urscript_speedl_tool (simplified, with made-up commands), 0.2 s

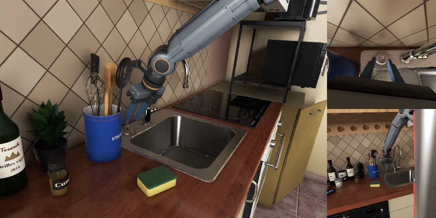R -101 305 756, -39 85 34, 67 1 74, 44. Camera 527, 2 32 95, 100 -6 0

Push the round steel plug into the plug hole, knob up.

speedl(in_tool([0.012, -0.001, 0.007, -0.03, -0.02, -0.02]), a=5)
rq_move(167)
